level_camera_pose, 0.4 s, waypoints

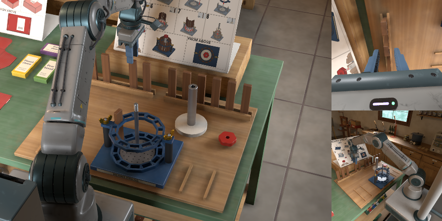R -103 1023 1442, 0 100 0, -33 0 -94, 32. Base. Camera 1186, 0 66 75, 100 -1 0
R474756610500600500467500406032 B500500500

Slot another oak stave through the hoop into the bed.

R474763610500600500466500406032
